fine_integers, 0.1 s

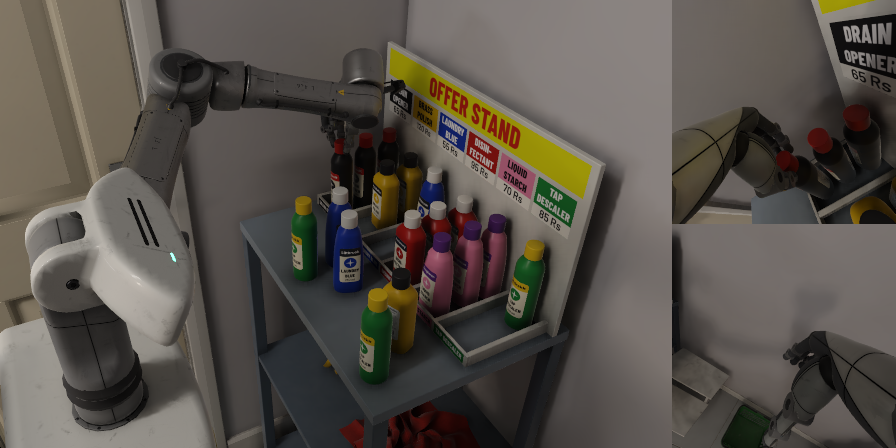R 489 -464 436, 0 0 -100, 100 0 0, 104, tips 9 -10 133, 25 112 135, 7 113 135, -11 113 131. L 632 648 176, 0 1 -100, 2 -100 -1, 26, tips 15 -28 134, 27 -70 136, 7 -71 136, -11 -47 60. Base. Camera 68 -439 826, 37 73 -58, 89 -45 0
48860,-46443,43559,-22196,-22200,18,10370,876,-995,13308,2491,11224,13492,654,11268,13535,-1139,11308,13135,63241,64850,17587,-31327,-267,-31,2607,1491,-2826,13398,2681,-6960,13574,673,-7147,13562,-1067,-4710,5998,0,0,0

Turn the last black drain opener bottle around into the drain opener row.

48872,-46412,43580,-22202,-22205,5,10370,877,-993,13308,2491,11221,13493,655,11266,13535,-1140,11305,13136,63119,64820,18499,-31288,-129,-30,2877,1441,-2628,13349,2682,-7366,13582,674,-7453,13567,-1066,-4717,6000,-9,-8,-1
